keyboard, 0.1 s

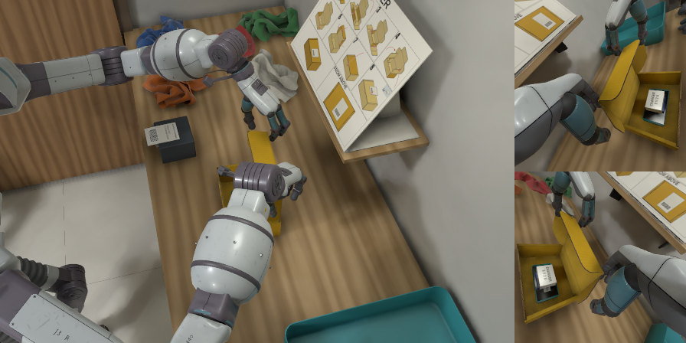R 58 1049 749, 2 100 1, 60 -2 80, 51, tips 21 22 153, 30 94 155, 6 94 154. L 12 1049 1002, 3 100 0, -84 2 54, 52, tips 21 -22 153, 30 -94 155, 6 -95 154. Base. Camera 1239, 0 78 63, 100 0 0

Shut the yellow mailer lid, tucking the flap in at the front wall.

R> a6 f4 w6 L> a3 f4 s9 l1
